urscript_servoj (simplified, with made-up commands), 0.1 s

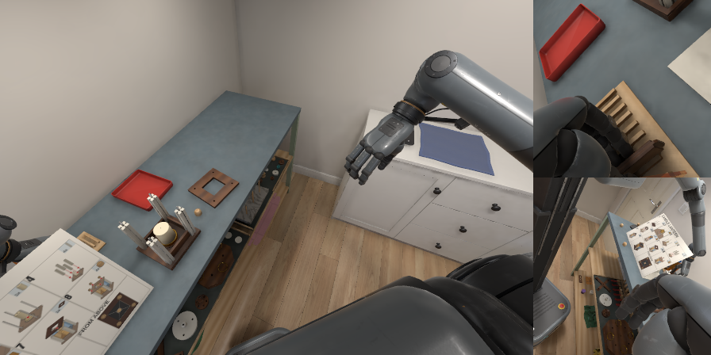R joints -17 81 27 113 124 -98 -78, 370 -400 323, -1 0 -100, -17 99 0, 64, tips 17 6 124, 27 87 125, 6 87 125, -16 87 121. L joints 62 63 -104 54 138 -35 -68, 567 507 37, -13 27 -96, -69 67 28, 17, tips 17 -30 124, 25 -63 125, 6 -63 125, -14 -64 121. Torso joints 820. Base. Camera 123 -27 721, 61 -23 -76, -35 -94 0
right: servoj([-0.2964, 1.4117, 0.4719, 1.9765, 2.1681, -1.7041, -1.3620])
right: rq_move(86)
right: set_thumb([0.017, 0.006, 0.124])
right: set_index([0.027, 0.087, 0.125])
right: set_middle([0.006, 0.087, 0.125])
right: set_ring([-0.016, 0.087, 0.121])
left: servoj([1.0892, 1.1079, -1.8090, 0.9505, 2.4011, -0.6144, -1.1798])
left: rq_move(210)
left: set_thumb([0.017, -0.030, 0.124])
left: set_index([0.025, -0.063, 0.125])
left: set_middle([0.006, -0.063, 0.125])
left: set_ring([-0.014, -0.064, 0.121])
set_torso([0.820])
set_base([0.000, 0.000, 0.0000])

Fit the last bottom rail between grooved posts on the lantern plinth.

right: rq_move(85)
right: set_index([0.027, 0.086, 0.125])
right: set_middle([0.006, 0.086, 0.125])
right: set_ring([-0.016, 0.086, 0.121])
left: servoj([1.0878, 1.1068, -1.8062, 0.9481, 2.4014, -0.6176, -1.1819])
left: rq_move(212)
left: set_thumb([0.017, -0.032, 0.124])
left: set_middle([0.006, -0.062, 0.125])
left: set_ring([-0.014, -0.063, 0.121])
set_base([0.000, 0.000, 0.0001])
